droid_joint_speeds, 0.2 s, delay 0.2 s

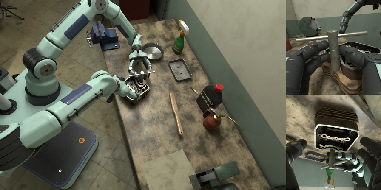R joints -24 60 42 89 -66 43 -93, 468 367 132, 10 55 -83, -98 18 0, 120, tips 0 -72 176, 15 70 178, -15 70 178. L joints 72 42 13 94 21 108 -95, 485 498 105, 59 -81 -1, -81 -59 -3, 20, tips 0 24 176, 15 -19 177, -15 -19 178. Torso joints 503. Camera 714 -98 988, -16 48 -86, 89 46 9

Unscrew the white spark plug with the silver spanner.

[-0.12, 0.08, 0.02, -0.21, 0.08, 0.59, -0.66, 0.21, 0.000, 0.000, 0.000, 0.000, 0.000, 0.000, 0.000, 0.000, 0.000, 0.04, -0.16, -0.06, -0.17, -0.28, 0.14, 0.16, 0.68, 0.000, 0.030, 0.000, 0.000, -0.033, 0.000, 0.000, -0.034, 0.000, 0.000]
